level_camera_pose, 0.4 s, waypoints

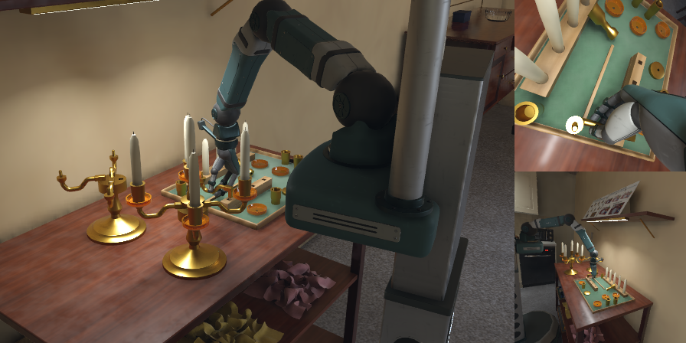R -115 693 1457, -50 80 -34, 66 60 45, 4, tips 15 37 124, 24 57 125, 6 56 125. Base. Camera 1503, 1 40 92, 100 -2 0
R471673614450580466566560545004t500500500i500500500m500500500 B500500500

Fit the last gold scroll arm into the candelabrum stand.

R467663610467580449544560567000t503520492i498491496m500492496
